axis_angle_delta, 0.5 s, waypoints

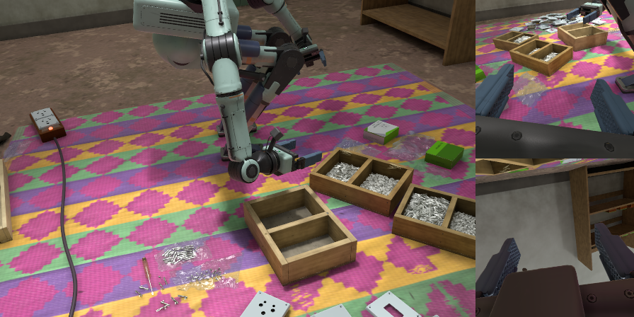R 150 -408 183, 85 50 -16, -51 86 -3, 94. L 309 118 236, -10 -98 -14, -96 14 -26, 94. Camera -115 -1442 829, 6 85 -53, 99 -12 -8

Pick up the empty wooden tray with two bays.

right position: -1.8 -1.4 -0.8; rotation: -0.44 0.87 -0.21 13.1; gripper: 7.9
left position: 0.0 0.0 0.0
